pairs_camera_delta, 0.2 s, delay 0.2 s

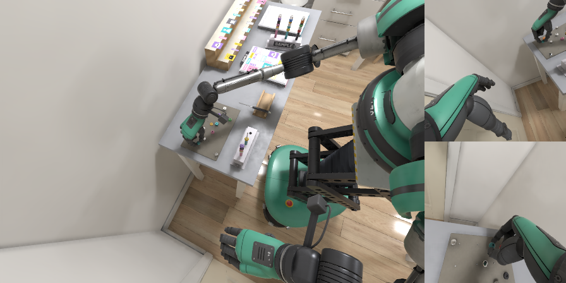R -59 2 762, 15 46 88, -77 61 -19, 3, tips 15 33 125, 16 58 126, 7 44 67, -10 41 60, -21 41 54. L 93 236 458, 10 39 92, 97 16 -17, 96, tips 15 12 123, 21 -106 124, 4 -106 125, -13 -107 122, -28 -104 102. Base. Camera 1537, -10 -39 -92

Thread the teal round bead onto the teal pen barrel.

R: position x=+46 y=-22 z=-61 rotation rx=+0.7 ry=+3.8 rz=+7.8 grip=-3 thumb thumb_x=+1 thumb_y=+6 thumb_z=-2 index index_x=+1 index_y=-7 index_z=-2 middle middle_x=+0 middle_y=+0 middle_z=+0 ring ring_x=+0 ring_y=+1 ring_z=-2 little little_x=+0 little_y=+0 little_z=+0 | L: position x=+0 y=+0 z=+0 | base forward=+0 left=+0 turn_left=+0.0
